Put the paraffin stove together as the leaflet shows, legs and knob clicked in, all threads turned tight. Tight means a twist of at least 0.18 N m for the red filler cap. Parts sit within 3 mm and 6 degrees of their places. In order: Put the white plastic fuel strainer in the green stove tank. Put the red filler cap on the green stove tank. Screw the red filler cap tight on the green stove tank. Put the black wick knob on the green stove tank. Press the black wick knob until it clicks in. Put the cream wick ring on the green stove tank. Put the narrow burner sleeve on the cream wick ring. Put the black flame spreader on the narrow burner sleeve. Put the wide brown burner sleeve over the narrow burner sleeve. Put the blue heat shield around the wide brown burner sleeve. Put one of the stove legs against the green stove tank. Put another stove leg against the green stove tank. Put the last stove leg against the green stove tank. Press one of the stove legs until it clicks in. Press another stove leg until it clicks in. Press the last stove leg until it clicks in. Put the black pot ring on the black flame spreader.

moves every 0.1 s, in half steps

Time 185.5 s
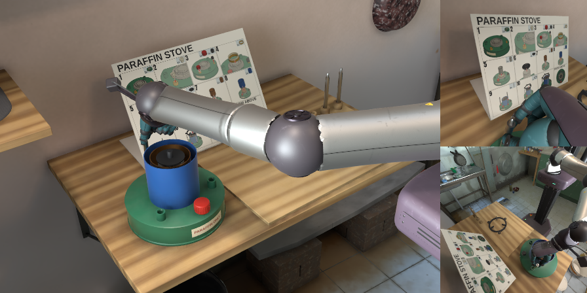C534 R448673517461591516533497594000t515537624i516559625m507546563r490543556l478542550e525616421

R503512499
R503512499
R504512499
R504512499
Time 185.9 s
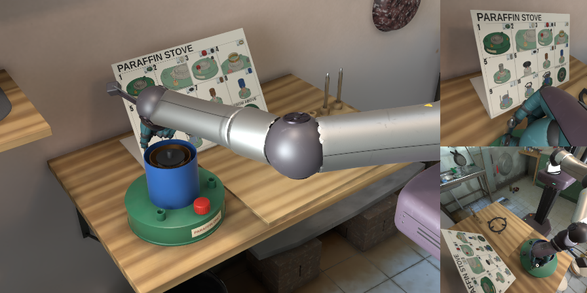C534 R448676517461591516533497594000t515537624i516559625m507546563r490543556l478542550e525617421

R504512499
R503510499
R503508499
hold
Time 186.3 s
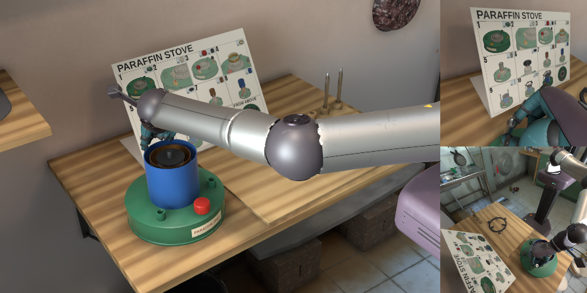C534 R448677517461591516533497594000t516537624i516559625m507546563r490543556l478542550e525618421

R503496499
hold
hold
hold
R504498499
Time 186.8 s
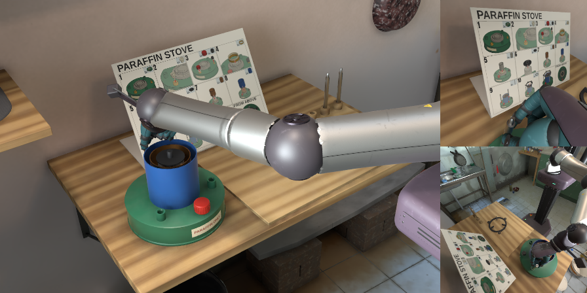C534 R448677517461591516533497594000t516537624i516559625m507546563r490543556l478542550e525617421

hold
Rt501505498i501494498
R503496499t501500500i500499500
Rt500498500i500502500
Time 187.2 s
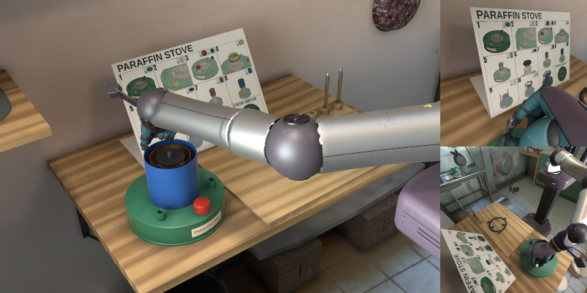C534 R448677517461591516533497594002t516536624i516559625m507546563r490543556l478542550e525617421

Rt500496500i500504500
Rt499491500i499509500m500500502r500499502l500499501
Rt499491500m500498507r500496504l501498505
Ri499505500m500499504r500499505l500498504
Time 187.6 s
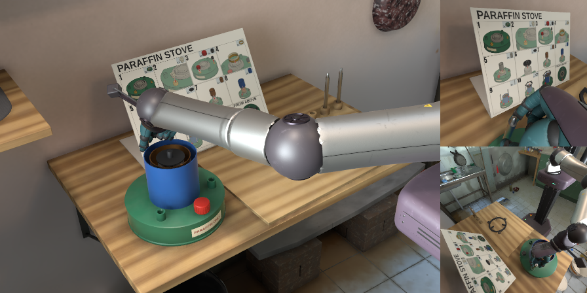C534 R448676517461591516533497594013t515528624i515567626m507545566r490541558l478541552e525617421

Rm499499507r500499503l501499505
Rm499500505r500500502l500499504
Rm500500505r500500502l501499504
Rr500500502l500500502
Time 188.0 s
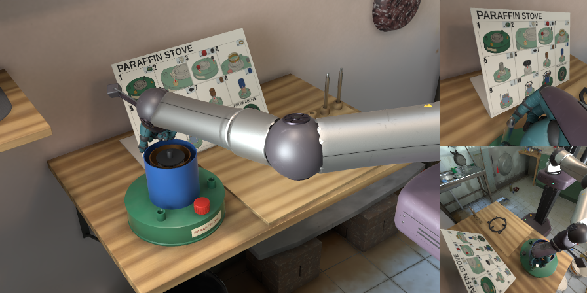C534 R448676517461591516533497594016t515525624i515569626m506544572r490541562l478539558e525617421

Rm500500502r500500502l500500502
R506490500t500499500r500500502
R513474498r500500502
R528460503499502502500r500500502l501500500
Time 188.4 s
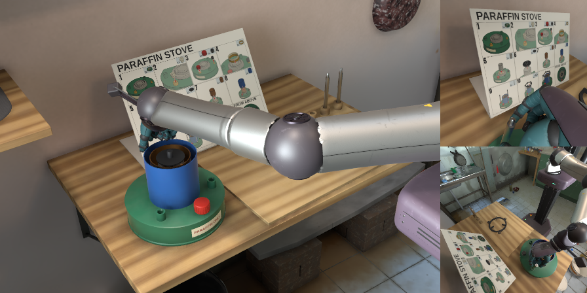C534 R448675517461591516533497594017t515525624i515569626m506543574r490541565l478539560e525616420

R552456521499506502500
R580464545499510502500
R601478563500512500500
R615488574500514500500e500476506
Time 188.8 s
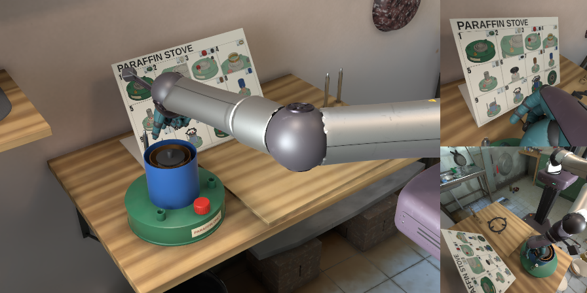C534 R458670523461590517537498593017t515524624i515569626m506543574r490541566l479539560e525610418

R622492578500516500500e499480516
R623496581500516500500e501478523
R625496581500516500500e499476534
R624498583500516500500e501474542
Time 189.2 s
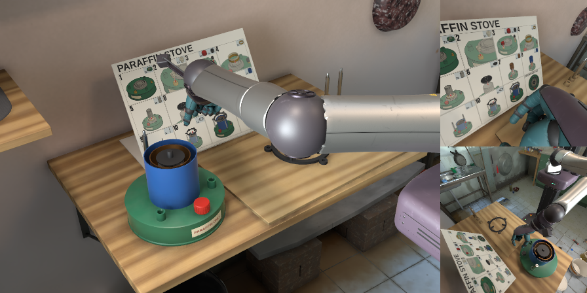C534 R476669536463590521544498590017t515524624i515569626m506543574r490541566l479539560e525606421

R625496581500516500500e501474549
R625498581500516500500e502480551
R625496581500516500500
R625498581500516500500
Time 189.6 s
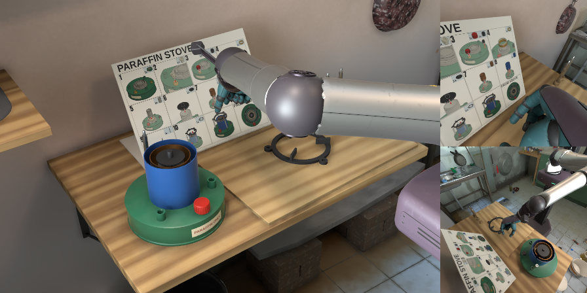C534 R496669549464590523552498585017t515524624i515569626m506543574r490541566l479539560e525602429

R623498581500516500500
R625498581500516500500
R623498581497516501500e514488578
R624496583499516502500e518488580
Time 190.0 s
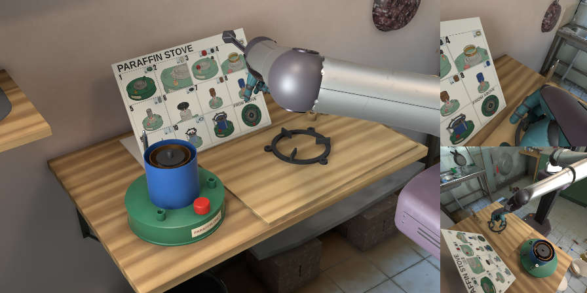C534 R515669562466591526559499581017t515524624i515569626m506543574r490541566l479539560e527598441

R622498583499516502500
R623498581500516500500
R625498581500516500500
R625496581500516500500
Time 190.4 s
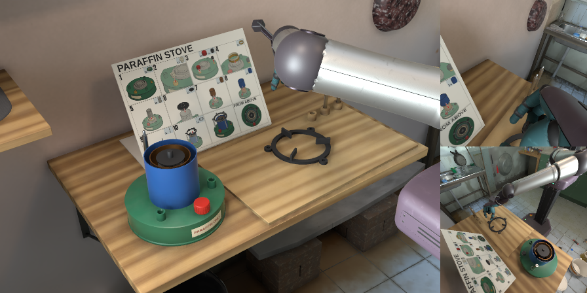C534 R534669576468591528566499575017t515524624i515569626m506543574r490541566l479539560e531596454

R625496581500516500500
R623498581500516500500e542508590
R623498581500516500500e546516591
R623500581499516502500e551518588
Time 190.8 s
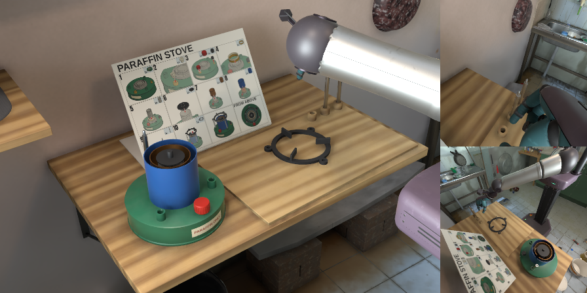C534 R550669587471591530571500570017t515524624i515569626m506543574r490541566l479539560e537596468

R618500577499516502500
R607504571501514503500
R589514561500512500500
R567526547500510500500
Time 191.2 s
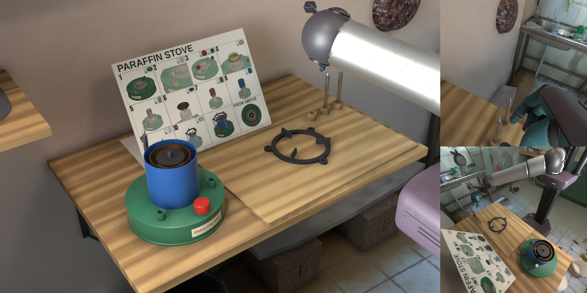C534 R570669601473591533577500563017t515524624i515569626m506543574r490541566l479539560e545599481

R539534534
R518534521
hold
R501512503
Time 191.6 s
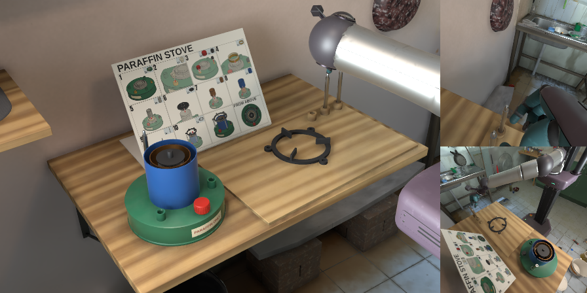C534 R574675606474591533579500561017t515524624i515569626m506543574r490541566l479539560e549604486

hold
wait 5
R501498498
hold
hold
